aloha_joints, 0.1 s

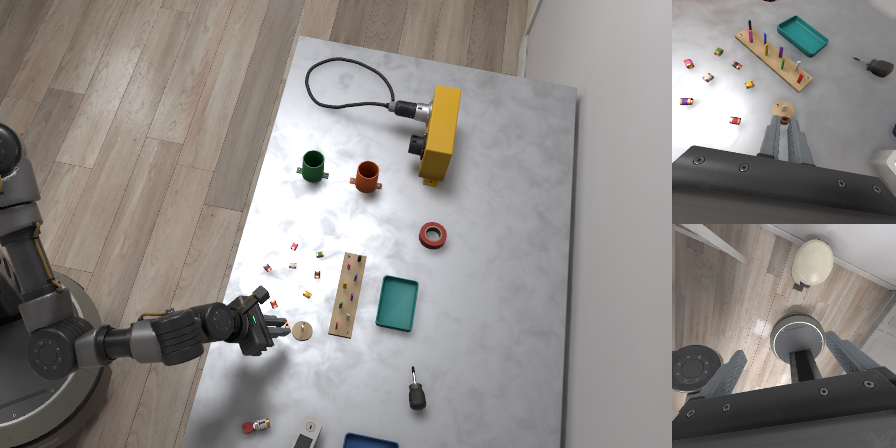R joints 146 -12 -132 97 -28 48 -154, 456 36 275, 0 0 -100, 0 -100 0, 110. L joints 59 -4 60 92 71 -20 113, 475 664 64, 2 70 -71, 100 -2 0, 12. Torso joints 674. Camera 1026 443 1559, -43 25 -87, 40 92 6
[1.024, -0.070, 1.039, 1.610, 1.235, -0.354, 1.970, 0.11, 2.544, -0.204, -2.298, 1.691, -0.482, 0.839, -2.696, 1.00, 0.674]

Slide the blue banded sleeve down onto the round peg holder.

[1.027, -0.071, 1.042, 1.608, 1.240, -0.356, 1.968, 0.00, 2.543, -0.204, -2.299, 1.691, -0.482, 0.839, -2.696, 1.00, 0.674]
